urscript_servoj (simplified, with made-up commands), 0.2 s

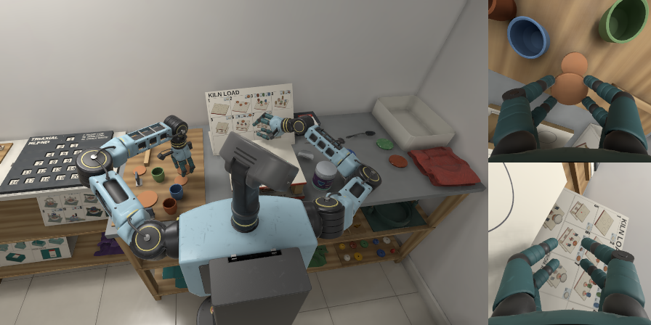R joints 62 56 -53 97 91 -43 -20, 628 -164 172, 61 64 -46, 28 37 89, 32, tips 19 -24 131, 19 25 131, -19 24 131, -19 -24 131. L joints 112 41 -112 96 -75 81 77, 500 180 91, 1 0 -100, 89 45 1, 40, tips 19 27 131, 19 -29 131, -19 -28 131, -19 28 131. Torso joints 637. Base. Camera -297 70 918, 69 -13 -72, -16 -99 2
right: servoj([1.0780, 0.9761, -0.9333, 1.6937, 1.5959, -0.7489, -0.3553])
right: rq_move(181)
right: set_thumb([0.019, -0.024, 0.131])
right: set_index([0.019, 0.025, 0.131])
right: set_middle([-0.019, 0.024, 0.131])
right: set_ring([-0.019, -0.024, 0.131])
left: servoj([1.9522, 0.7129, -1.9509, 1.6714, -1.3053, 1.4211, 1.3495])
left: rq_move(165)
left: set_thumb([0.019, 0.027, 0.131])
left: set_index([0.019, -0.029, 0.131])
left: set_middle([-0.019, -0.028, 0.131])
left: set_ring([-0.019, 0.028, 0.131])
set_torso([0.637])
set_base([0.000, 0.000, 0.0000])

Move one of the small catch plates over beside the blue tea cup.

right: servoj([1.0775, 0.9761, -0.9338, 1.6939, 1.5948, -0.7480, -0.3546])
right: set_ring([-0.019, -0.025, 0.131])
left: servoj([1.9557, 0.7137, -1.9401, 1.7796, -1.3073, 1.4065, 1.1630])
left: rq_move(199)
left: set_thumb([0.019, 0.020, 0.129])
left: set_index([0.019, -0.016, 0.128])
left: set_middle([-0.019, -0.015, 0.128])
left: set_ring([-0.019, 0.015, 0.128])
set_base([0.000, 0.000, -0.0002])
